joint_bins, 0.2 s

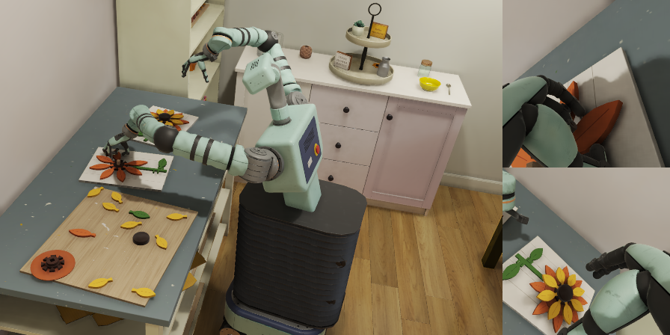R joints 147 68 -82 107 -118 108 -144, 516 -112 299, 0 0 -100, 100 0 0, 81, tips 13 -10 103, 18 89 104, 3 90 105. L joints 115 40 -97 68 -138 92 -110, 723 147 12, 0 0 -100, -77 -63 0, 23, tips 13 -14 91, 14 -64 92, 5 -37 62. Torso joints 101. Base. Camera -250 1630 1173, 23 -80 -56, -94 -34 10

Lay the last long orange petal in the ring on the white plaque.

128 128 128 128 128 128 128 255 128 128 128 128 128 128 128 128 128 133 132 127 131 130 132 125 80 128 129 128 128 127 128 128 128 128 128 128 128 128
